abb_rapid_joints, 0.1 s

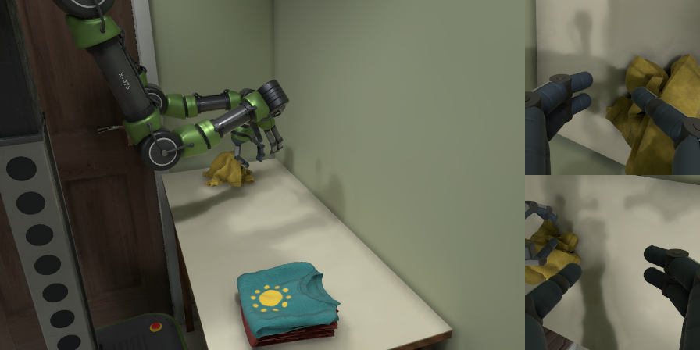R joints -6 11 98 56 -93 88, 572 -41 212, 28 31 -91, 24 -94 -25, 59, tips 0 -39 145, 12 38 146, -12 38 146. L joints -7 22 70 7 -114 10, 596 144 84, 30 -4 -95, -95 -5 -30, 38, tips 0 27 145, 12 -27 147, -12 -28 146. Torso joints 737. Base. Camera 37 -1189 649, 38 84 -40, 91 -42 -2
T_ROB_R: MoveAbsJ [-5.6,11.3,98.4,56.4,-92.5,88.0], vmax, fine, tool0;
T_ROB_R: g_MoveTo 59.5;
T_ROB_R: Set_thumb [0.0,-38.8,145.4];
T_ROB_R: Set_index [11.5,37.7,146.5];
T_ROB_R: Set_middle [-11.5,37.9,146.4];
T_ROB_L: MoveAbsJ [-7.2,21.7,70.5,6.6,-113.7,10.2], vmax, fine, tool0;
T_ROB_L: g_MoveTo 37.7;
T_ROB_L: Set_thumb [0.0,27.4,145.4];
T_ROB_L: Set_index [11.5,-26.8,146.6];
T_ROB_L: Set_middle [-11.5,-27.9,146.5];
Set_torso [736.8];
Set_base [0.0,0.0,0.0];

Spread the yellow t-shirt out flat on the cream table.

T_ROB_R: g_MoveTo 60.1;
T_ROB_R: Set_thumb [0.0,-39.0,145.4];
T_ROB_R: Set_index [11.5,37.5,146.5];
T_ROB_R: Set_middle [-11.5,38.0,146.4];
T_ROB_L: MoveAbsJ [-9.0,21.7,69.2,0.6,-113.1,2.1], vmax, fine, tool0;
T_ROB_L: g_MoveTo 28.0;
T_ROB_L: Set_thumb [0.0,20.4,143.4];
T_ROB_L: Set_index [11.5,-21.8,145.6];
T_ROB_L: Set_middle [-11.5,-22.9,145.5];
Set_base [0.2,-0.1,0.0];
